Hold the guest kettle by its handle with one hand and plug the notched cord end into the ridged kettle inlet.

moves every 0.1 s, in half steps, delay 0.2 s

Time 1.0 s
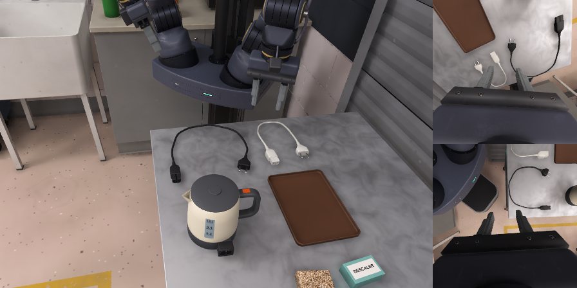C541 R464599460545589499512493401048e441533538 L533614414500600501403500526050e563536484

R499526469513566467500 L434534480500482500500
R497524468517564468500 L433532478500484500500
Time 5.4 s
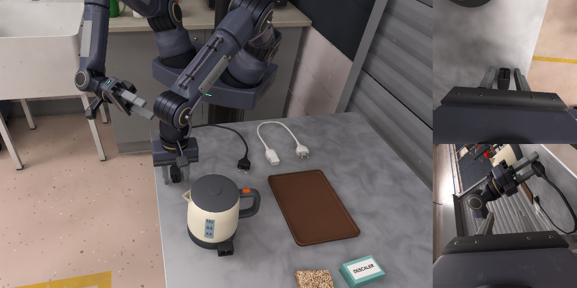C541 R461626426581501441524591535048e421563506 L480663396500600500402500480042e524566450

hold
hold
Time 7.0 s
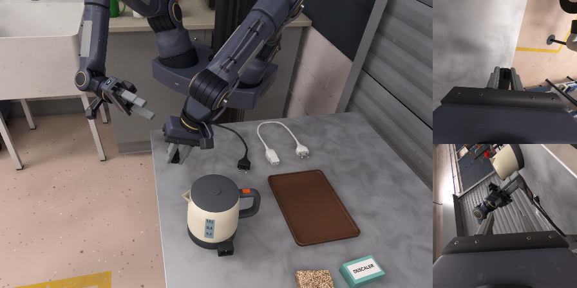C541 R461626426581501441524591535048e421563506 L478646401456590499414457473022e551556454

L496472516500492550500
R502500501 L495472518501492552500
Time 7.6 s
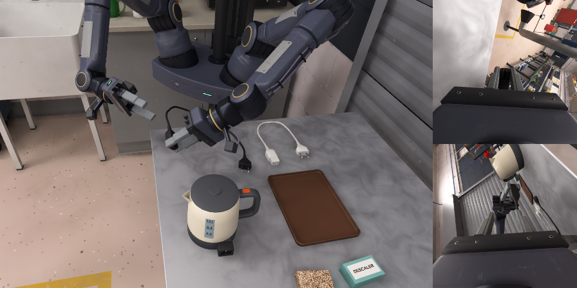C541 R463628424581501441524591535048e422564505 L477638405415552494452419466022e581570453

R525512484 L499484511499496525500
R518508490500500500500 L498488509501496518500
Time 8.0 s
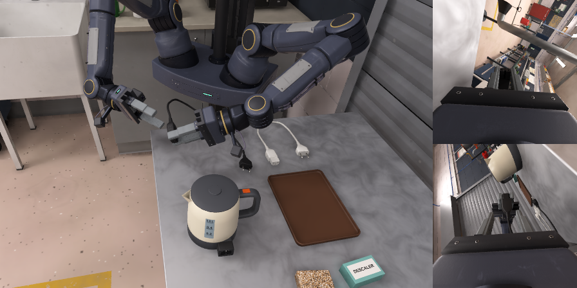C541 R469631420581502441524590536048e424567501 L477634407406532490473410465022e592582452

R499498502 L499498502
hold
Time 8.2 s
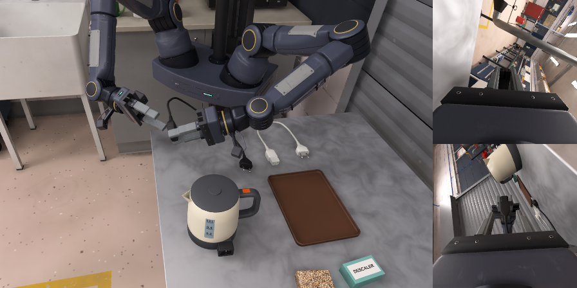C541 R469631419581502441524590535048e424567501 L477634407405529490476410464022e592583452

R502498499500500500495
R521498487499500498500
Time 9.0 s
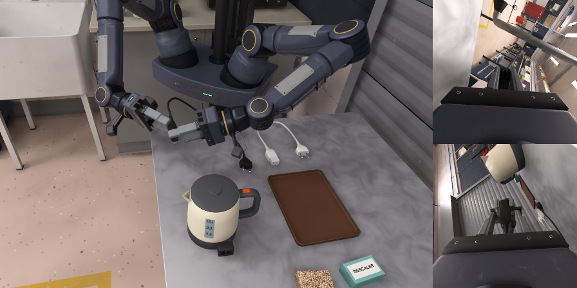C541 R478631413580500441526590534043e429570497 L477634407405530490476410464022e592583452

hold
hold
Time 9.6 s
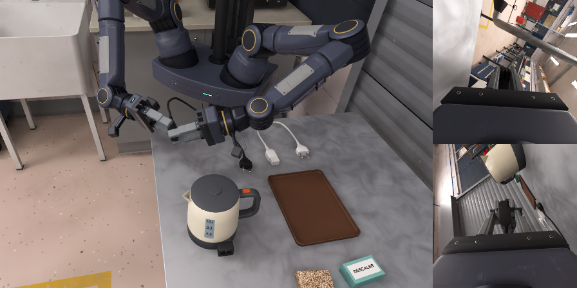C541 R479631413580500441526590534043e429570497 L477634407405530490476410464022e592583452

R501498502500500500466
hold
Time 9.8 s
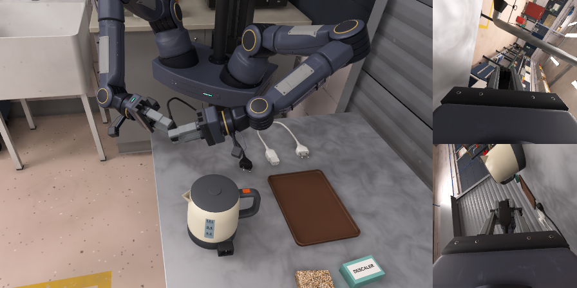C541 R478631413580500441525590535027e429570497 L477634407405530490476410464022e592583452

hold
L499498502498500501500
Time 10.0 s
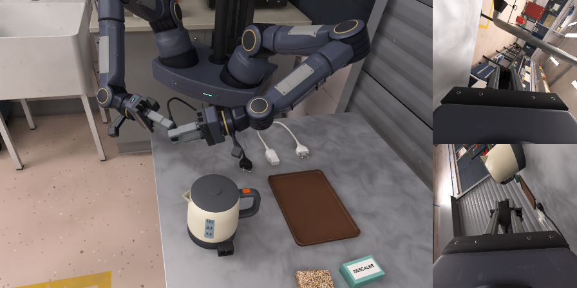C541 R479631413580500441525590535026e429570497 L477634407405530490476410464022e592583452

hold
hold
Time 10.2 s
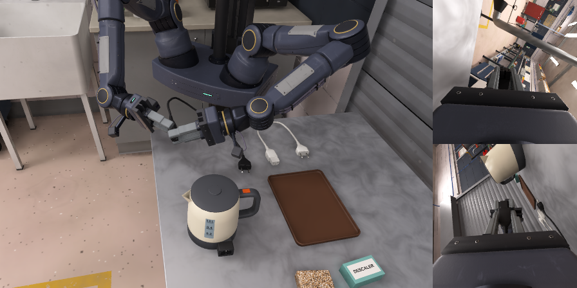C541 R479631413580500441525590535026e429570497 L477634407405530490476410464022e592583452

hold
hold
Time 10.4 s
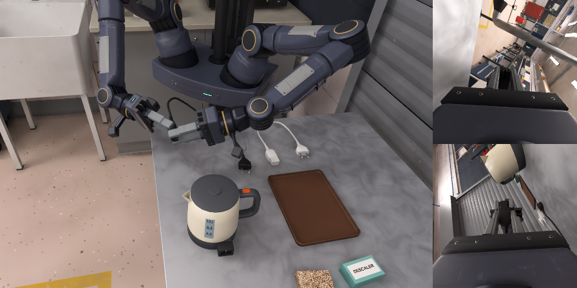C541 R479631413580500441525590534026e429570497 L477634407405529490476410465022e592583452

hold
L499498502500500500518
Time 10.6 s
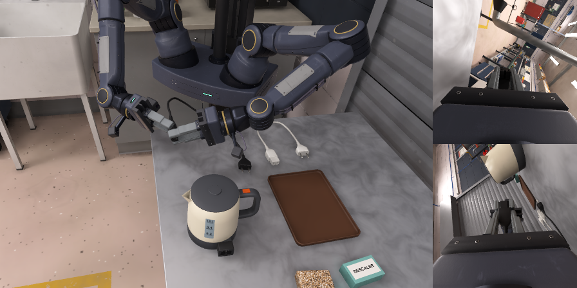C541 R479631413580500441525590535026e429570497 L477634407405529490476410465022e592583452

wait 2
R499498504
hold
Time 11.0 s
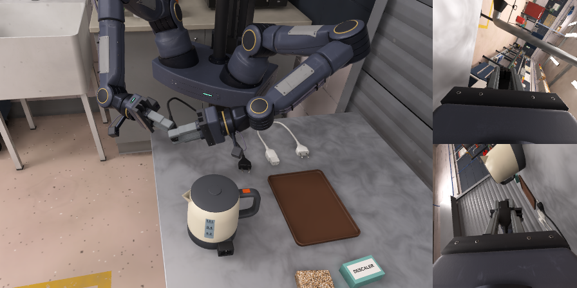C541 R479631413580500441525590535026e429570497 L477634407405529490476410465025e592583452

hold
L499498504
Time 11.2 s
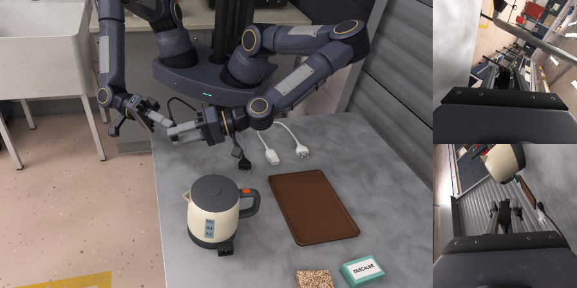C541 R479631413580500441525590535026e429570497 L477634407405529490476410465040e592583452

hold
hold
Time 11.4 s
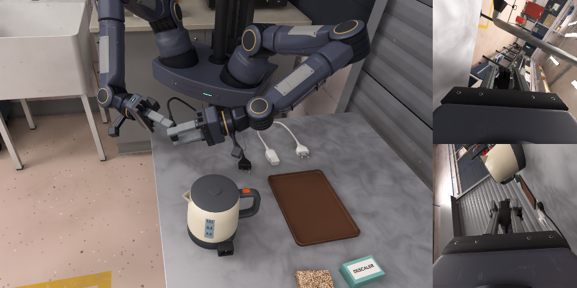C541 R479631413580500441526590535026e429570497 L477634407405529490476410465040e592583452

hold
L525490505
R501498502499500502500 L550482506
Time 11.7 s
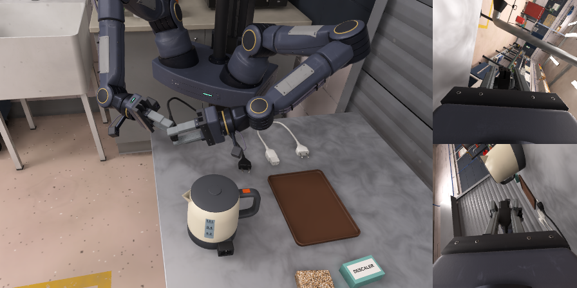C541 R479631413580500441525590535026e429570497 L477634407405529490476410465040e592583452

R506500507495498512500 L558480506497504497500
R511504509489494526500 L552480501494510493515
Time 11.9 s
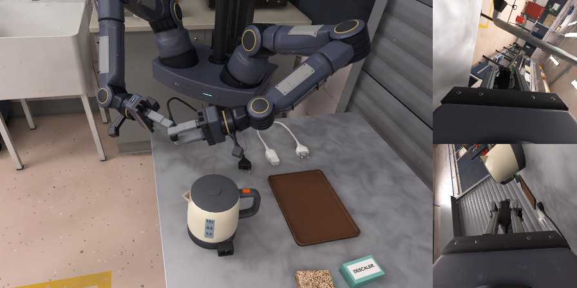C541 R478631413580500441525590535026e429570497 L480632407405529490476410465040e595581456

R516508512485490540500 L542480487489524483500
R521512515481490549500 L538480474481538470500
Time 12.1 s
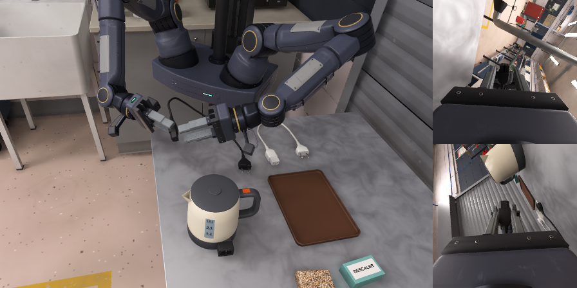C541 R480631413581504442519593532026e431568498 L487630408405531491474410466040e596577459

R524512516477488557500 L536478466476546463500
R521512515479488556500e553460516 L536480466478546463500
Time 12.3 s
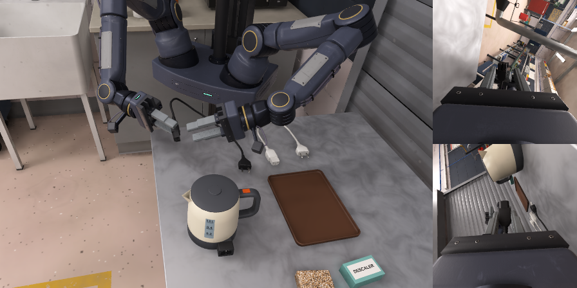C541 R482633414582513444502596527026e434564499 L491628406407538500464410475040e591571458

R521514515479488556500 L537478464478546463500
R521516515477488557500 L538480461476548463500
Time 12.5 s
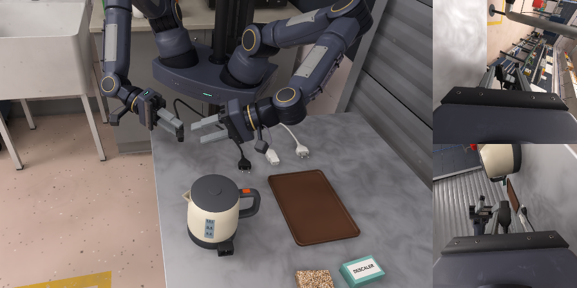C541 R484634416580526446481597518026e440560501 L495626402414550511449415489056e585568456

R519516513479488554500 L537482462476546463500
R519518513479488554500 L537482462475546464500
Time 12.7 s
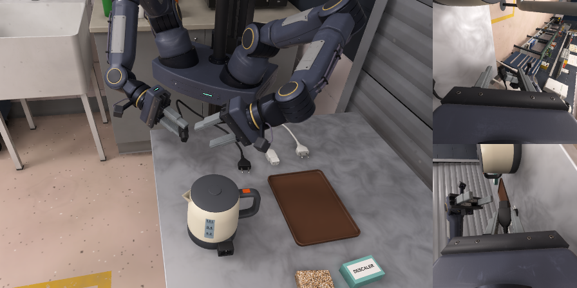C541 R487636417576538447460591509026e445556503 L500624397425563520437422506055e578569452

R519522513479488554500 L538484459472548469500
R519526513477488557500 L541490456470548471500
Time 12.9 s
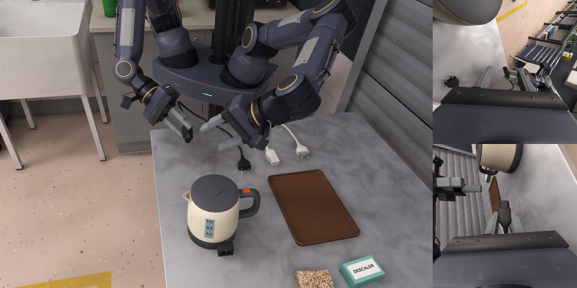C541 R489638418569549447443582500026e450553505 L504622393438574526430433524055e571570448

R518528511477490557500e559484516 L541498454468548476500
R516528512479490554500e560488513 L538502453465550481500
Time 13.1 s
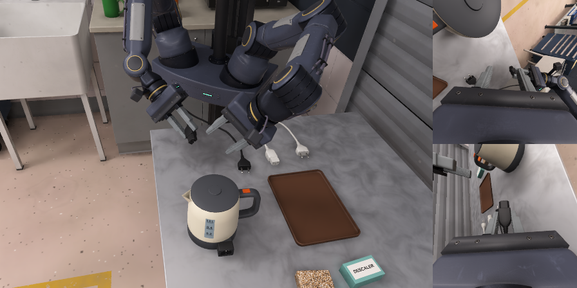C541 R491641419561558446427567490026e455550507 L509621388451583528429444543055e563572445

R516528512479488554500 L537508449464552484500
R516528512479488554500 L534514448463552488500
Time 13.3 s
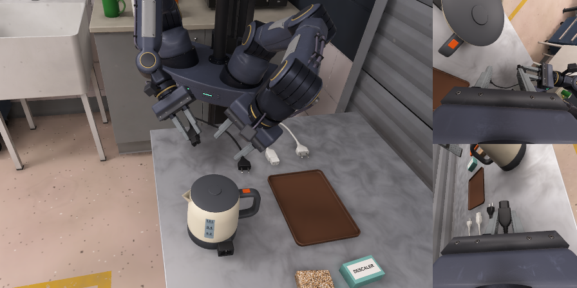C541 R493644420550565443415550482026e462549509 L513620383463589525434456561055e558574442

R514524511483490547500 L535516450464550490500
R511518509486492538500 L535516450462550493500
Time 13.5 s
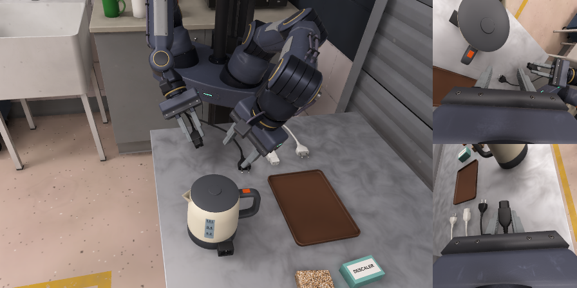C541 R494647421539569439408530475026e467548510 L517622377472594519446468578055e554576441

R507512508489494526500 L527512458467542493500
R506506505491496519500 L523510466474534495500
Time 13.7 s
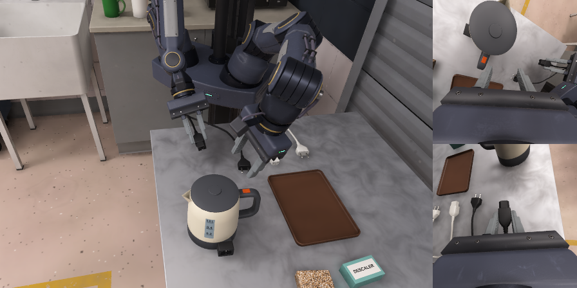C541 R496650422530571436405513470026e475549511 L522623371478597511461481590055e554577441

R502500501495498510500 L516506476482524497500
R501500502 L509504483487516498500
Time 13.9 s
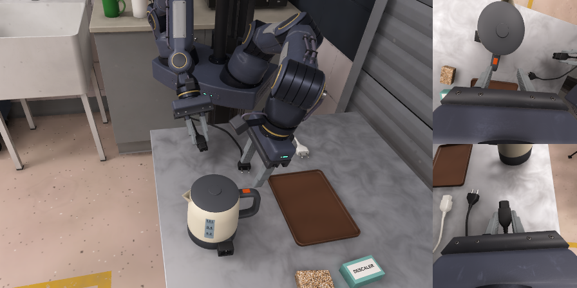C541 R497651423524572435405503468026e483550513 L524625367481598503475492596055e555576441

L504500493493508498500
hold
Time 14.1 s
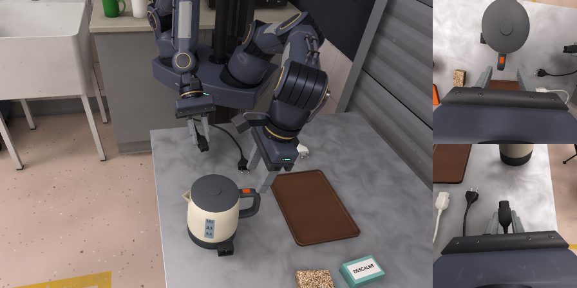C541 R497651422523571434405500467026e484550513 L526626364482598499483498598055e555577441

L499498502
hold
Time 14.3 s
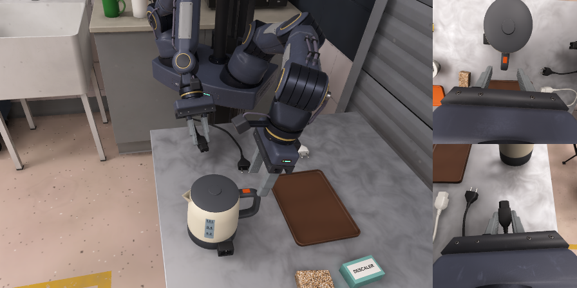C541 R497652422523571434405500468026e484550513 L527626363483598498485500599055e555577441

hold
hold
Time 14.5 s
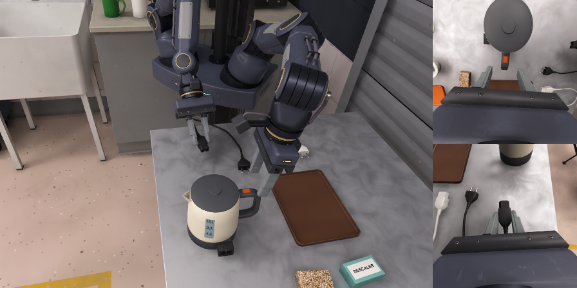C541 R497652422523571434405500468026e484550513 L527626363483598498485500599055e555577441

hold
L497498505
R497498503
L497496505
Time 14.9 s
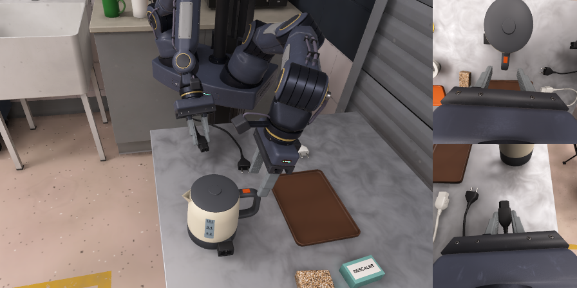C541 R497652422523571434405500467026e484550513 L526626363483598498485500599055e555577441

L499496504
hold
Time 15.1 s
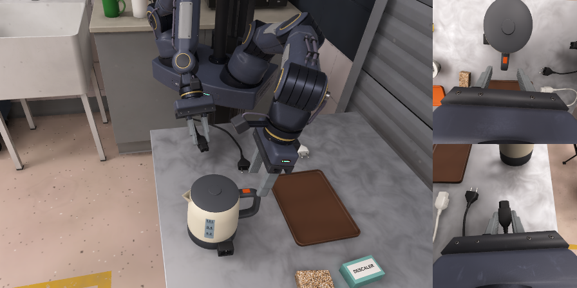C541 R497652422523571434405500468026e484550513 L526626363483598498485500599055e555577441

hold
L497524503498500501487
L492552502
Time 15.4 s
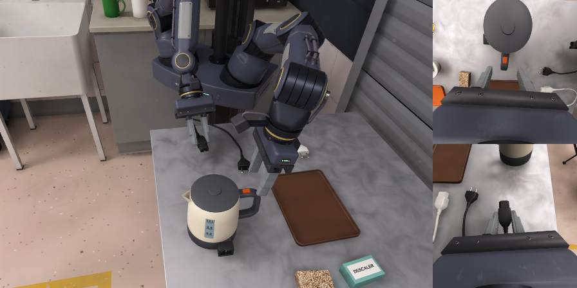C541 R497652422523571434405500468026e484550513 L526626363483598498485500599055e555576441

L487578500
L483590499e511536486
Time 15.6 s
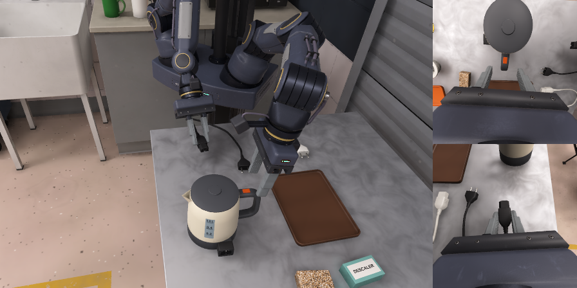C541 R497652423523571434405500468026e484550513 L526630363482598497485500599055e557577441

L485582500e509536489
L490560501
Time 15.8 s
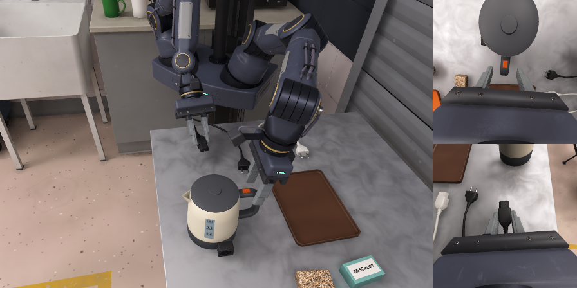C541 R497652423523571434405500468026e484550513 L525638363482598497485500599042e558580439

L492536502
L495524504
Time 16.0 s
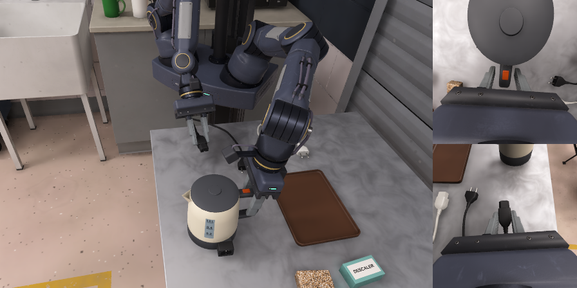C541 R497652422523571434405500467026e484550513 L523647362482598497485500599042e558583438

L499508502
L499500502
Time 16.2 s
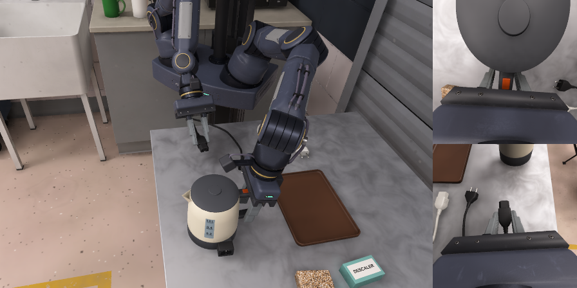C541 R497652422523571434405500467026e484550513 L522651363482598497485500599042e559584438

L499498502498500499460
L499498502499500498460
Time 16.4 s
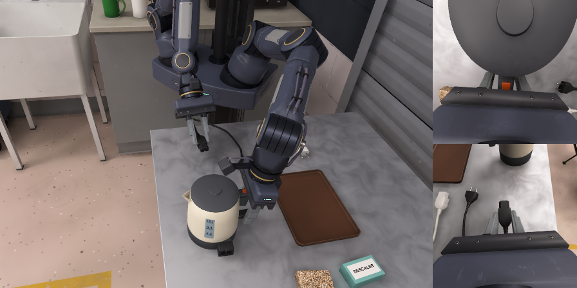C541 R497652422523571434405500468026e484550513 L522652363482598497485500599042e558584438

L501496502500500500460
hold
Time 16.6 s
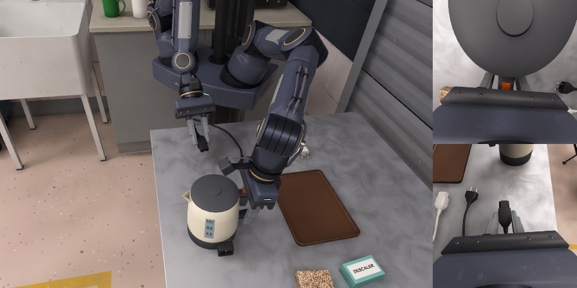C541 R497652423523571434405500468026e484550513 L522652363483598496485501599042e558584438

hold
L499498504
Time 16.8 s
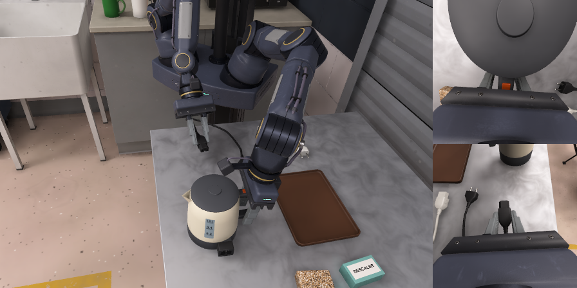C541 R497652422523571434405500468026e484550513 L522652362483598497485501599042e558584438

hold
L499498502500500500473
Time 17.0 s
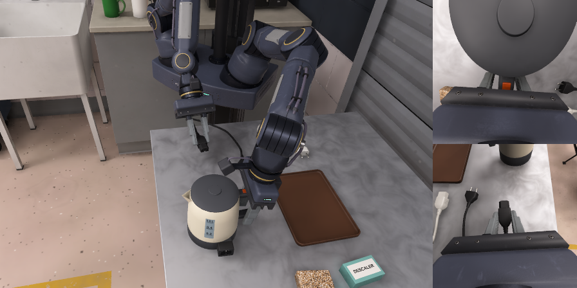C541 R497652422523571434405500468026e484550513 L522652362483598497485501599034e559584438

hold
hold
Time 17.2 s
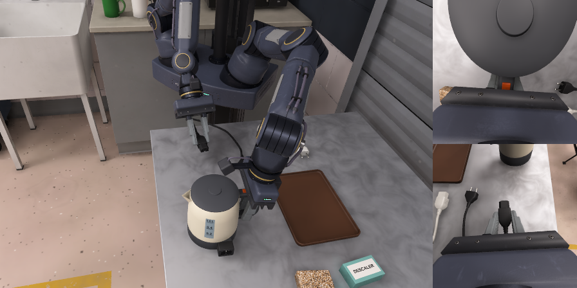C541 R497652422523571434405500468026e484550513 L522652363482598497485500599020e558585438

hold
hold
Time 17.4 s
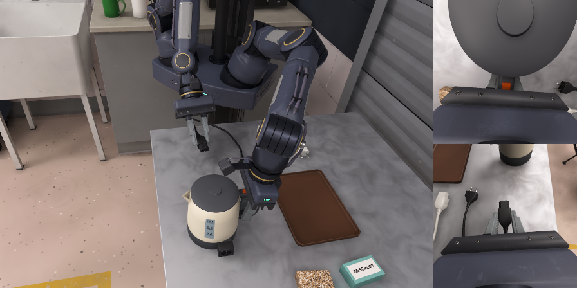C541 R497652423523571434405500468026e484550513 L522652362482598497485500599020e558585438

hold
L498478509498494499500
L499460517498486499500
L497450526499474502500
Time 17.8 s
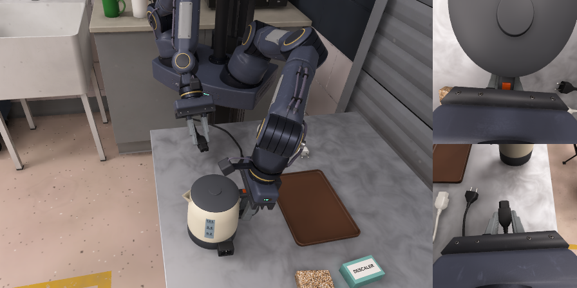C541 R497652422523571434405500468026e484550513 L522651363483599497483500599020e559583438

L497456532501464504500
L495472539501456504500
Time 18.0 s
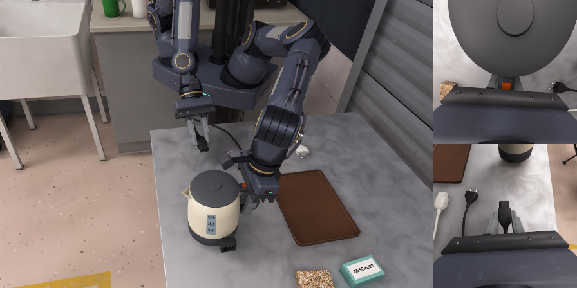C541 R497652422523571434405500468026e484550513 L522646365484599495474501597020e561578441

L490488545499450502500
L487496548499446502500
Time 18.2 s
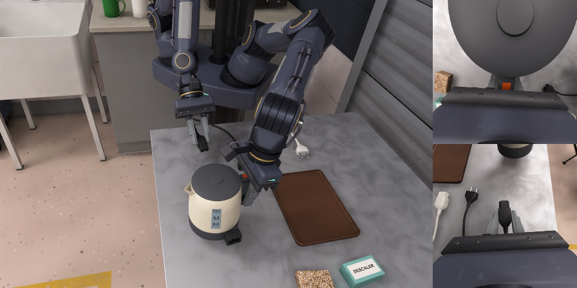C541 R497652422523571434405500468026e484550513 L522643369485598492459501591020e563572444

L484494544501448504500
L481494541501446504500e496466522
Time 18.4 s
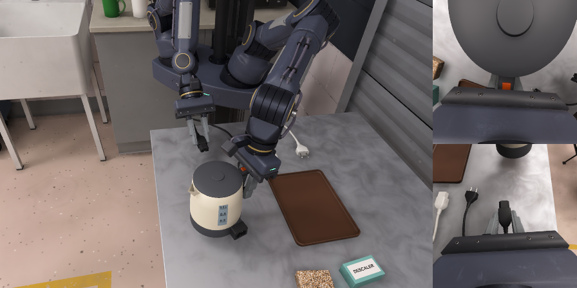C541 R497652423523571434405500468026e484550513 L521644374487598489441501581020e564566448

L480494537499446502500e491470519
L477494536499444502500
